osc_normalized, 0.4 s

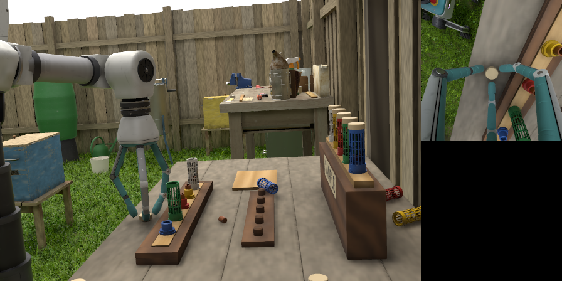R 485 -163 820, 0 0 -100, 99 -12 0, 36, tips 0 -24 200, 21 12 199, -21 12 199. Base. Camera 844 -1109 1119, -21 96 -16, 98 20 -7

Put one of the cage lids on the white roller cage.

[-0.004, 0.001, -0.006, 0.000, 0.000, 0.000, 0.89, 0.000, 0.047, 0.000, -0.036, -0.019, 0.000, 0.036, -0.019, 0.000, 0.000, 0.000, 0.000]
